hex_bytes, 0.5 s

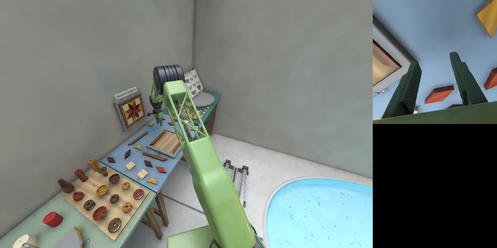R -246 670 930, 0 100 -1, -68 1 73, 46. Base. Head -12 36. Camera 721, 0 58 81, 100 0 0

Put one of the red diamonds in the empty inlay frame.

4DCC3A8667E57F5AE88DB800800800800800
